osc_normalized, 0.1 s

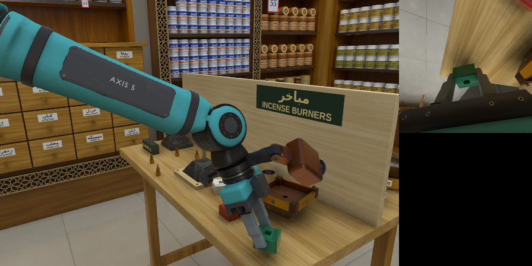R 545 -322 48, 13 -39 -91, 95 32 0, 43. Camera 110 -587 395, 68 68 -27, 70 -72 -3

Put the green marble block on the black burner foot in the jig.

[0.002, -0.001, 0.004, 0.000, 0.000, 0.000, 0.39]
